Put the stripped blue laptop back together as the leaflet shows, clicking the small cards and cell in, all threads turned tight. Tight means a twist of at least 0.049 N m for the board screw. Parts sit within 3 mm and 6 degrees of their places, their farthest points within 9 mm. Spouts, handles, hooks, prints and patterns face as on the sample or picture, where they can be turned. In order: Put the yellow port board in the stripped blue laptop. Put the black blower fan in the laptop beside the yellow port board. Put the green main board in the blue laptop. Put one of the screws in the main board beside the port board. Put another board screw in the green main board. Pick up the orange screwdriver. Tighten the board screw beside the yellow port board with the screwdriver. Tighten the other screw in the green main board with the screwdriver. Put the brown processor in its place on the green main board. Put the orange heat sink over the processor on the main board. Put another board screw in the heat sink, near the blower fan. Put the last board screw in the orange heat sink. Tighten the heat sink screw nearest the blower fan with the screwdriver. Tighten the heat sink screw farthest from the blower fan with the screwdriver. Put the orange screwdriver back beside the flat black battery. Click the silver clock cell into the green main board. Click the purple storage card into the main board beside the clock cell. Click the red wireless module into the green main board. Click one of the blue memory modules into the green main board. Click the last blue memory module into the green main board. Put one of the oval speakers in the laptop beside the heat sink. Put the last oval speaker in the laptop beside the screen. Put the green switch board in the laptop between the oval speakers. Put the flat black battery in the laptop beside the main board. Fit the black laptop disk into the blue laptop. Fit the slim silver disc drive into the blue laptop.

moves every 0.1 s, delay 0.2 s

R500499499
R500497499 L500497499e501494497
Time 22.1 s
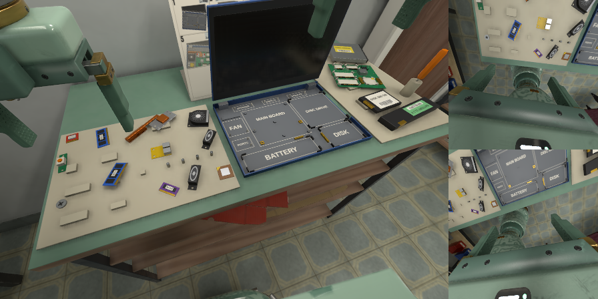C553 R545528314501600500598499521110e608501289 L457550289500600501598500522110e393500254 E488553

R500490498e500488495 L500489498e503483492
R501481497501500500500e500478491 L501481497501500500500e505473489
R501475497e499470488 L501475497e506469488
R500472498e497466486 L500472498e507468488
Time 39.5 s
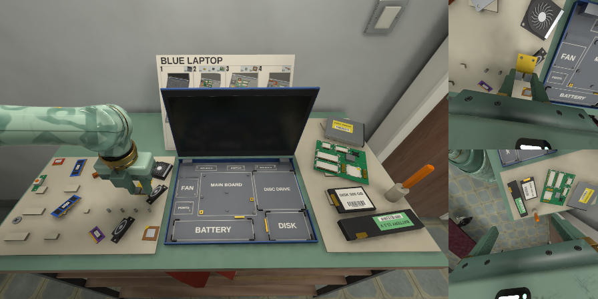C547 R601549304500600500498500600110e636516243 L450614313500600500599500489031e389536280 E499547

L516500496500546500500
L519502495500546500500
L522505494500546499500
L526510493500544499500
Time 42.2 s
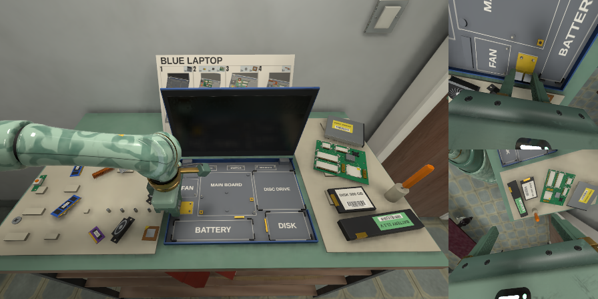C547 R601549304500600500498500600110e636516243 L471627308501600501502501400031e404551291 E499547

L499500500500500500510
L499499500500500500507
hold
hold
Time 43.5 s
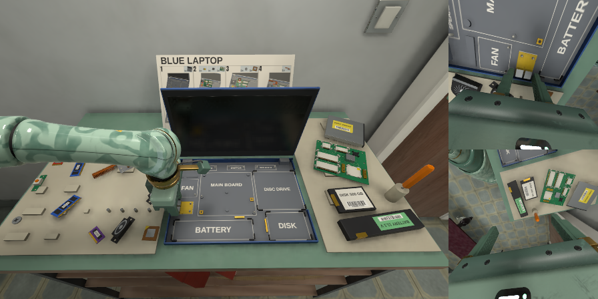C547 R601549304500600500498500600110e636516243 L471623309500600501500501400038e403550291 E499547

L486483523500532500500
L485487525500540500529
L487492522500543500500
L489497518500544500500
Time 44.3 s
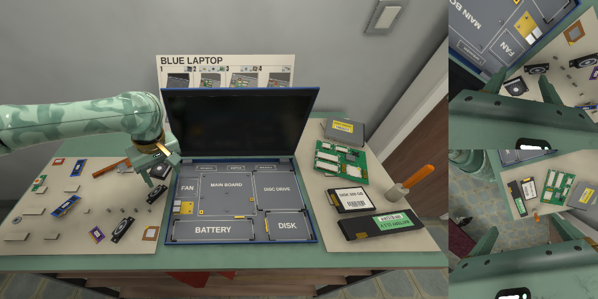C547 R601549304500600500498500600110e636516243 L461614325501600500414500449067e399549288 E499547

L486504523501541500500
L485506525500536500500
L488509520500526500500
L492510512501516500500
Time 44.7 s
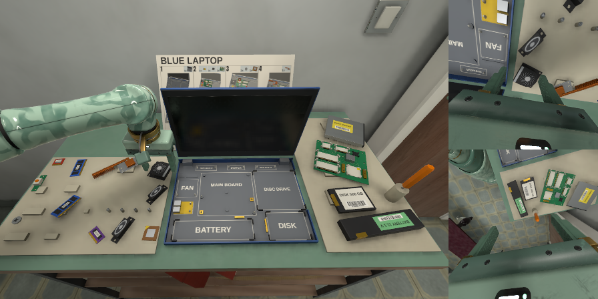C547 R601549304500600500498500600110e636516243 L456616334500600500400500509067e400554288 E499547

L496508505
L499505501
hold
L500501500500500500500
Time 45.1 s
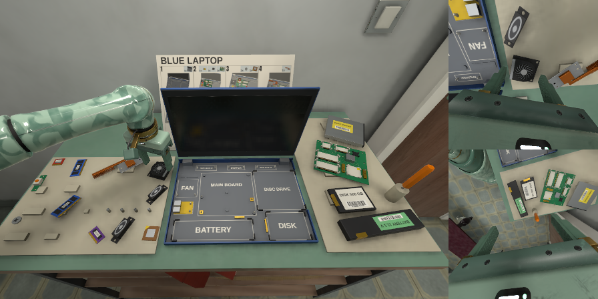C547 R601549304500600500498500600110e636516243 L453620339500600500404500529067e401557288 E499547

hold
hold
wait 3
L501498499
hold
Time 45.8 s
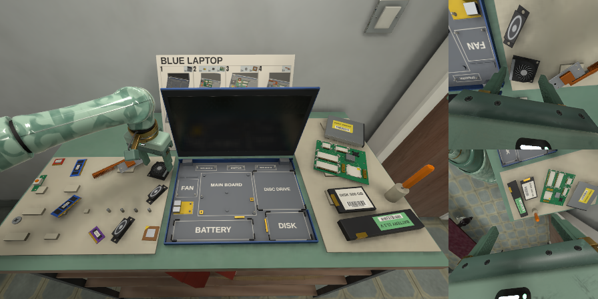C547 R601549304500600500498500600110e636516243 L453620339500600500404500529067e401558288 E499547

hold
hold
L499503500
L499506501e501500501
L500509501
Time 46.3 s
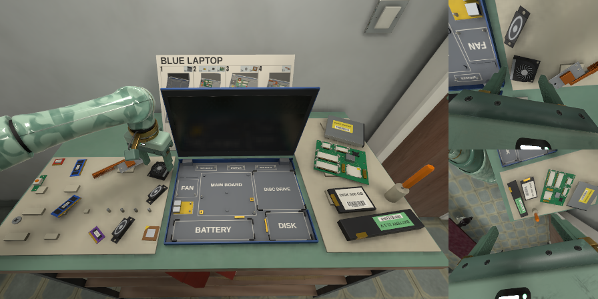C547 R601549304500600500498500600110e636516243 L453620339500600500404500529067e401558288 E499547

L500510501
L500508500
L500505500
hold
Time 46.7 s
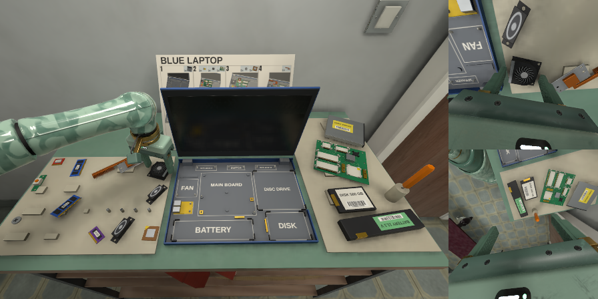C547 R601549304500600500498500600110e636516243 L453624339500600500404500529067e402559288 E499547

hold
L500499499501500500460
L499500499501500500460
L499500499500500500460
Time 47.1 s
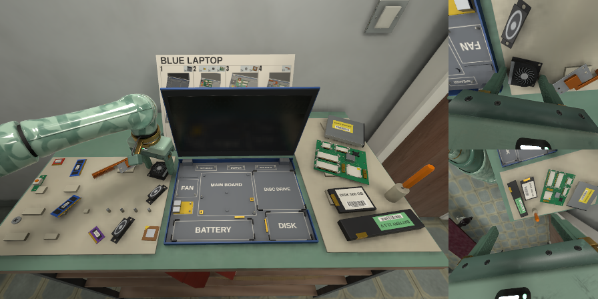C547 R601549304500600500498500600110e636516243 L453625339500600500404500529065e402560288 E499547

L500500500500500500490
L500500500500500500490
L500500500500500500490
hold
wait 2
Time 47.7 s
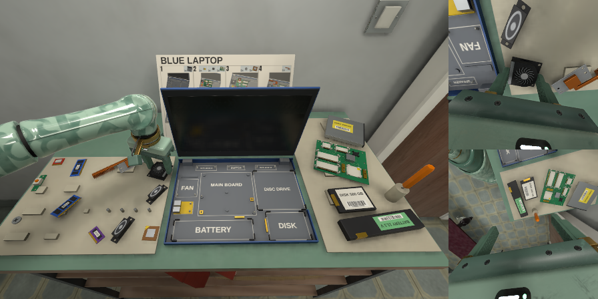C547 R601549304500600500498500600110e636516243 L453625339500600501404500529055e402560288 E499547

hold
L500497500
L500494500
L500488499500499500500
L501482498500498500500
L504471498500495500500
L507461496500491500500
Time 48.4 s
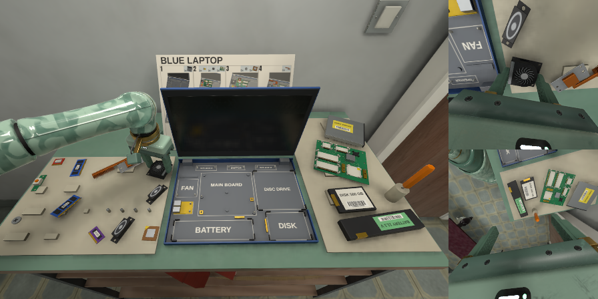C547 R601549304500600500498500600110e636516243 L453622339500600501404500529055e402558288 E499547

L509450494500487500500
L510444492499485500500
L511445492499482500500
L512452492499477500500
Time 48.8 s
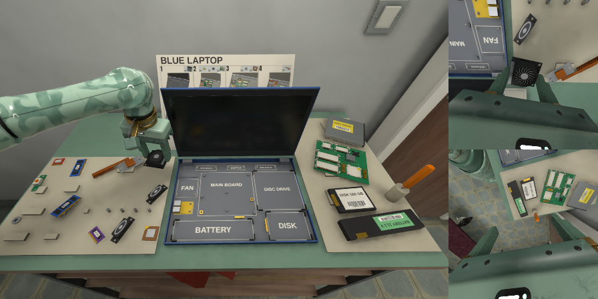C547 R601549304500600500498500600110e636516243 L456606337500600502401500516055e401549289 E499547

L512467492499470500500
L512482492500464500500
L512492492500459500500
L512497492500456500500e508479501
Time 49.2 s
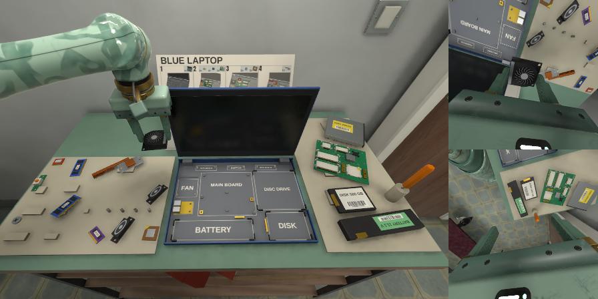C547 R601549304500600500498500600110e636516243 L461586334500600501402500481055e402534291 E499547

L512500492500455500500
L512502491500456500500
L511512491500461500500
L511525492500466500500
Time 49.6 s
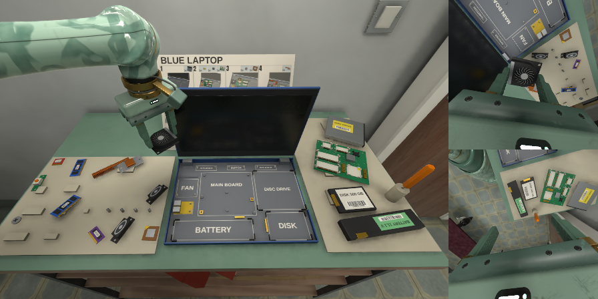C547 R601548304500600500498500600110e636516243 L466585331500600501433501426055e406525291 E499547

L512541492500473500500
L512551492500480500500
L511554492500484499500
L510551493500486499500
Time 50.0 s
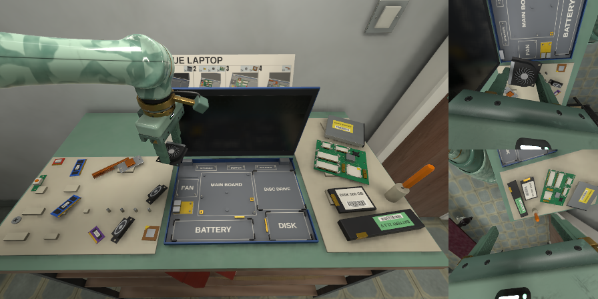C547 R601548304500600500498500600110e636516243 L471595327499600500478500402055e409526293 E499547

L507541495501489500500
L504528497501494500500
L501517498
L500508499500499500500
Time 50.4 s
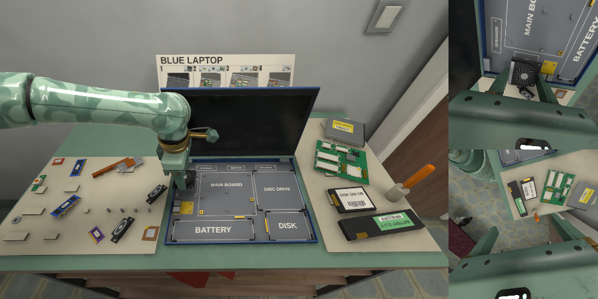C547 R601548304500600500498500600110e636516243 L475615325500600500498500400055e414538296 E499547

hold
hold
hold
L500500499500500499500
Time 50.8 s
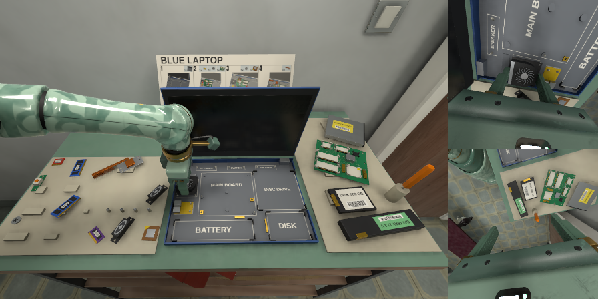C547 R601548304500600500498500600110e636516243 L476622324500600500502500400055e415541297 E499547

L500501499
L500502500
L500503500500501499500
L500504500
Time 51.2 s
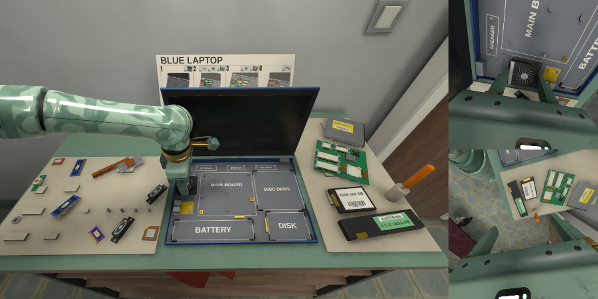C547 R601548304500600500498500600110e636516243 L476622324501600500502500400055e414541297 E499547

L499504499
L499505499
L500505500
L500503500
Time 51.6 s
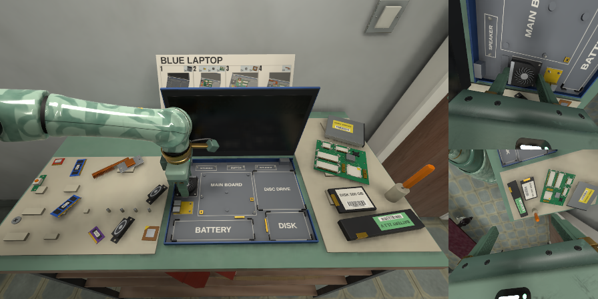C547 R601548304500600500498500600110e636516243 L476624324501600500501500400055e414542297 E499547

L500501500
hold
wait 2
L500500499500500500510
L500499499500500500507
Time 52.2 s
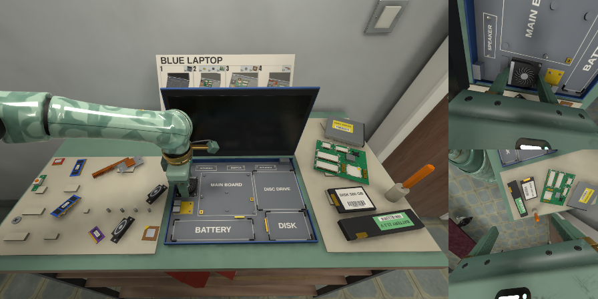C547 R601548304500600500498500600110e636516243 L476625325501600500501500400055e414543297 E499547

hold
hold
hold
hold
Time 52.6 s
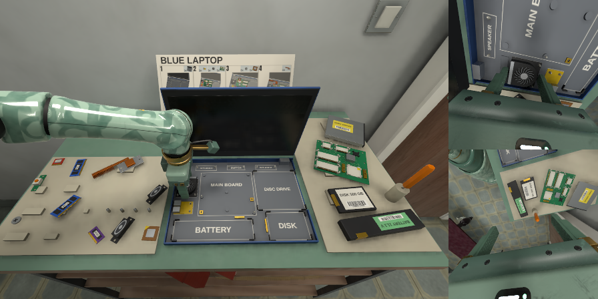C547 R601548304500600500498500600110e636516243 L476625324501600500501500400062e414543297 E499547

hold
R501507504500498500460 L499497500
R501515510500495500460e502512509 L499494500
R502528518501492500460e502519515 L498488499
R503539525501488500464e501520517 L495482498500500499500
R503545529501482500500 L485476493500500497500
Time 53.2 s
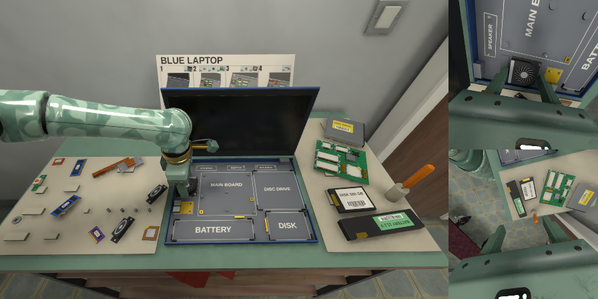C547 R601552306500600500495500600070e636518245 L476624324501600500501500400062e414543297 E499547

R503547531501476499500 L473471489500500495500
R502548531501472499500 L460474484500500491500
R503548531501469500500 L451480480500500488460
R503548531502467500500 L445489477499500485460
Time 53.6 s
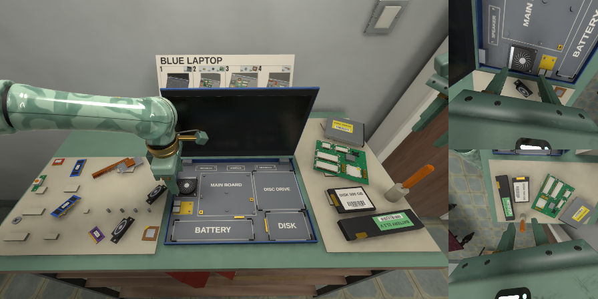C547 R602571318500600499469501595034e635525254 L469614322505600501501501400062e404537292 E499547

R503548532502467500500 L442497475499500483460
R503548533502470499500 L442503476500500484490
R504548534502473499500e484517528 L446504478500500486500
R504545533501477500500e481518529 L460504483500500491500
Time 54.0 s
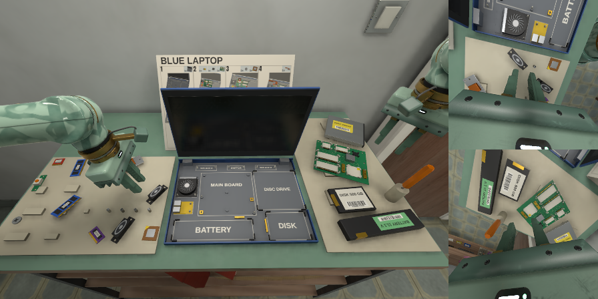C547 R603592332500600499429501570034e632532265 L447609312526596501501501400017e378540267 E499547

R504540530501483500500e481518525 L475504489500500495500
R503533522502489500500 L488503495
R502523514502494499500
R501512506501497499500
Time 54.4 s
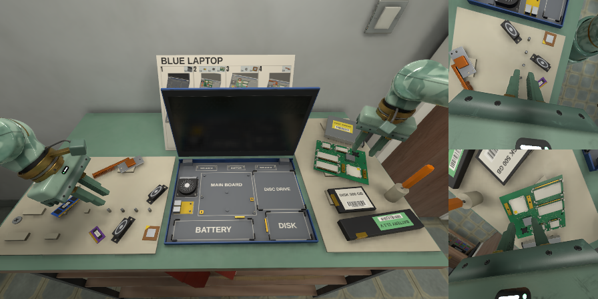C547 R605612345501600499409501542034e624540277 L429611305541591502502501400016e368543245 E499547

R500506502
hold
hold
hold
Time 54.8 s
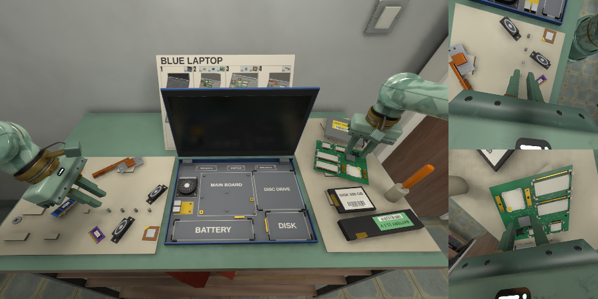C547 R605619349501600500407501536034e620544280 L428611305541591502502501400016e368543245 E499547

hold
hold
hold
R500499499
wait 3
R500502500
R500504501
R500507502
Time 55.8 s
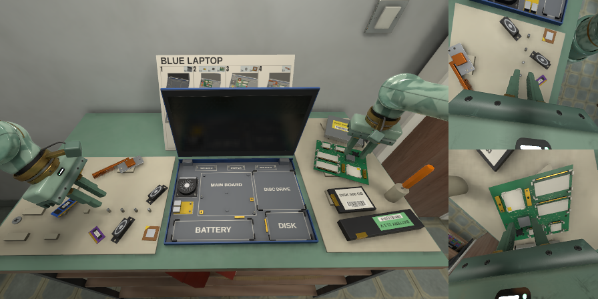C547 R605619349501600500407501537034e621544280 L428611305541591502502501400016e368543245 E499547

R499509502
R499510500
R500509499
R501506500
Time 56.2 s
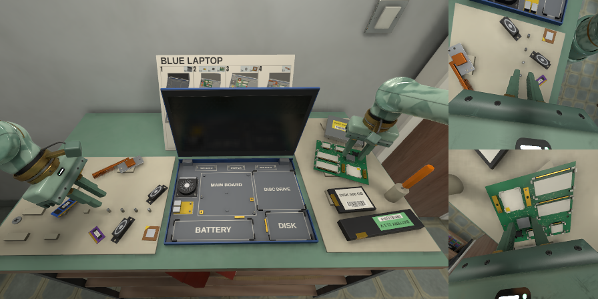C547 R605622350501600500407501537034e619545281 L428611305541591502502501400016e368543245 E499547

R501504500
hold
hold
R500499499500500500466
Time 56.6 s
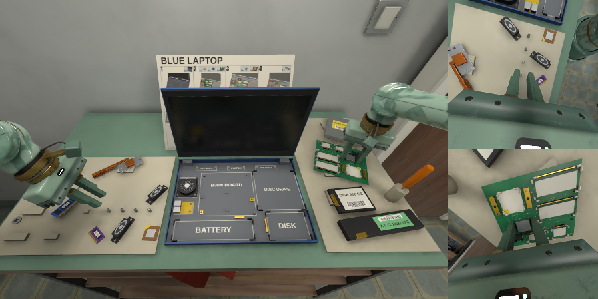C547 R605625350501600500407501536034e619547282 L428611305541591502502501400016e368543245 E499547

hold
hold
hold
hold
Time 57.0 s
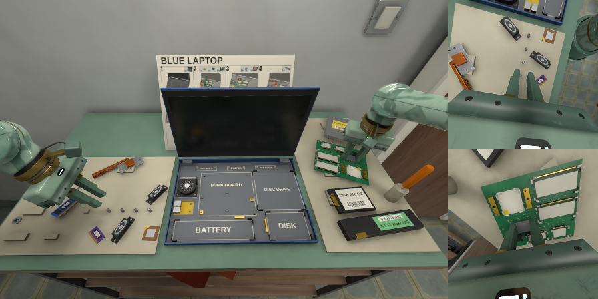C547 R605625350501600500407501536025e619547282 L428611305541591502502501400016e368543245 E499547

hold
R500497500
R500494500
R499489498
R498486493
R495485481
R492487468
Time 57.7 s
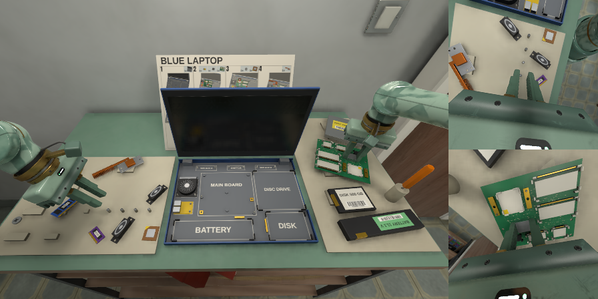C547 R605624350502600500407502536025e620546281 L428611305541591502502501400016e368543245 E499547

R490489455e525490468
R487491445e526490462
R485492440e524494459
R485492440499501501500e521498459
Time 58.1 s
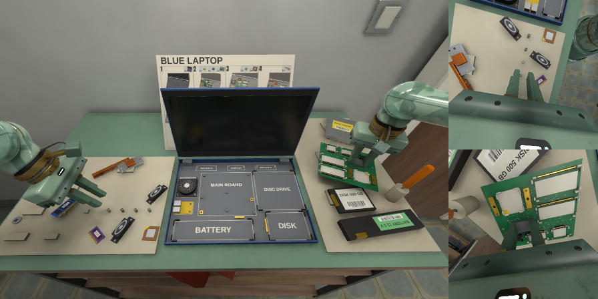C547 R602618337502600501407502536025e628542271 L428611305541591501502501400016e368543245 E499547

R481493446499506501500e515500467
R475495457499513501500e507500482
R466496473499525501500
R458498485499535501500
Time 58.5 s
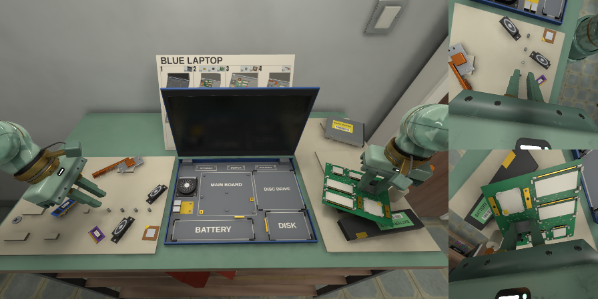C547 R595615313501600501408501540025e637541255 L428611305541591501502501400016e368543245 E499547

R453499494499542501500
R451500498499545501500
R451500499499545501500e476489541
R451499499499545501500
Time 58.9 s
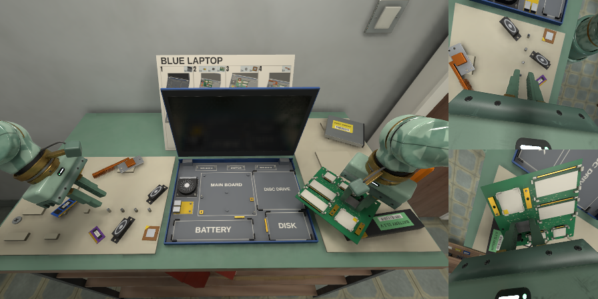C547 R578614305501600501438500578025e634539261 L428611305541591502502501400016e368543245 E499547

R451498499500546501500
R451499499500546501500
R451499499500547502500
R451499499499547502500
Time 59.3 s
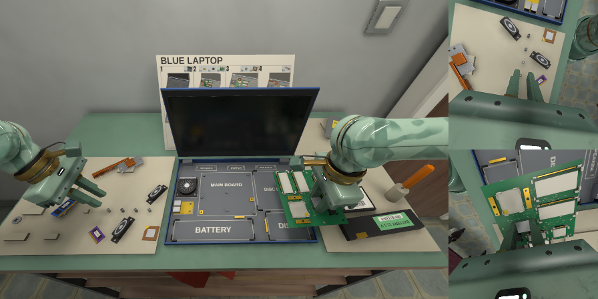C547 R557614305502600501501499600025e621535280 L428611305541591502502501400016e368543245 E499547

R451499499499546501500
R451499499500546501500
R452498499500546501500
R452499500499544501500
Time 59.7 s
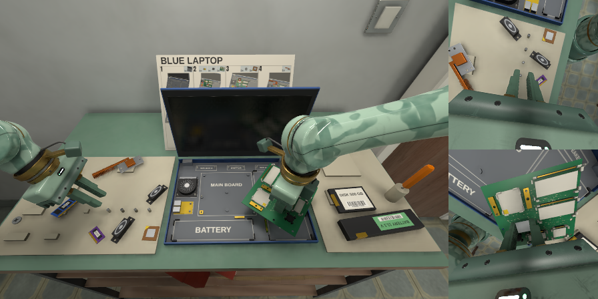C547 R536614304501600501565499576025e602531294 L428611305541591502502501400016e368543245 E499547

R453501506500539501500
R456504514500532500500
R461508524500520500500
R467512530500510501500
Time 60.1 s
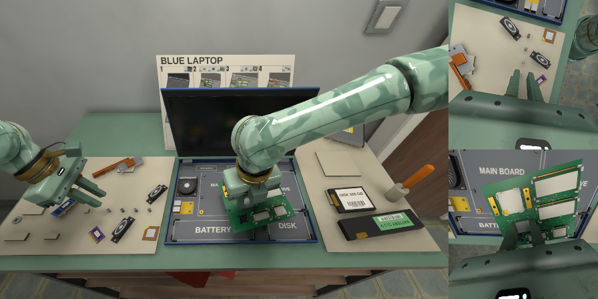C547 R515615305501600501598499521025e580527302 L428611305541591502502501400016e368543245 E499547

R478514526
R488513518
R495509509 L500499499
R499505503501500500500
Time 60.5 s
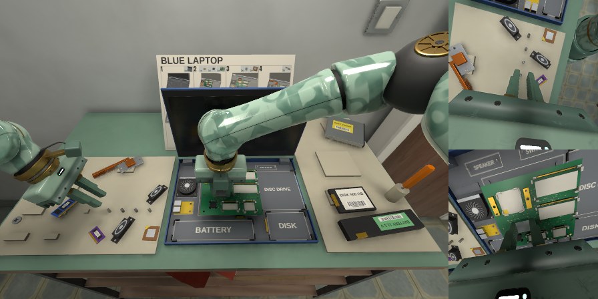C547 R500620315501600500600499502025e565532304 L428611305541591501502501400016e368543245 E499547

R501503501
hold
R501499500
hold
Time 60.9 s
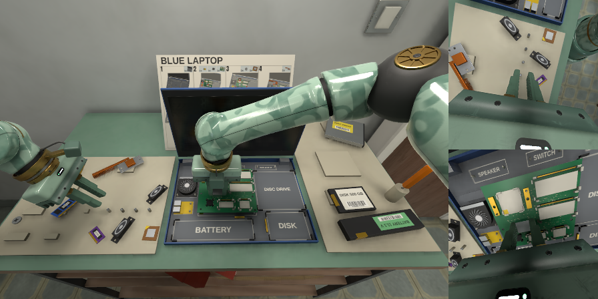C547 R499623318501600501600499502025e563535304 L428611305541591502502501400016e368543245 E499547

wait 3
R500501500500500499500
R500502500
R500503500501500499500
R500504500
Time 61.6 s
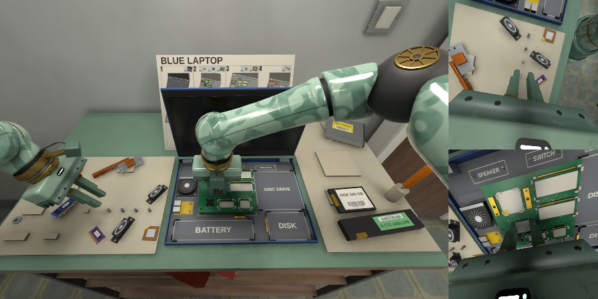C547 R499623318501600501600499502025e563535304 L428611305541591502502501400016e368543245 E499547

R500505499
R500505499
R500505500
R501503500
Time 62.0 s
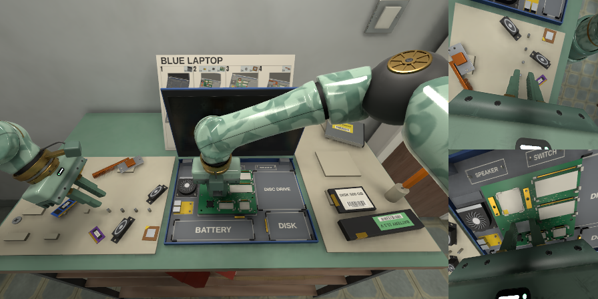C547 R499625318502600502600498502025e562537304 L428611305541591502502501400016e368543245 E499547

R501502500
hold
hold
hold
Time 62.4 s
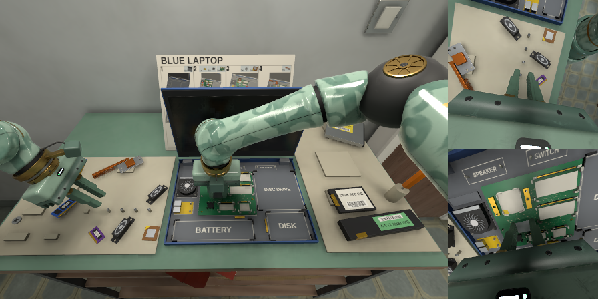C547 R499627318502600501600498502025e562538304 L428611305541591502502501400016e368543245 E499547

R500500500500500500510
R500499500500500500507
hold
hold
hold
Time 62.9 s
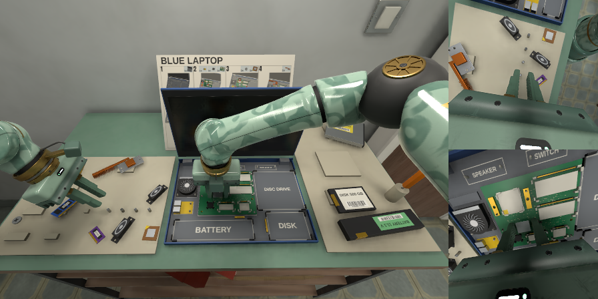C547 R499627318502600501600498502032e561538304 L428611305541591502502501400016e368543245 E499547

R500497499 L508502500
R500493499 L518505500
R501487500 L532507500
R503481500 L543508500e511500530
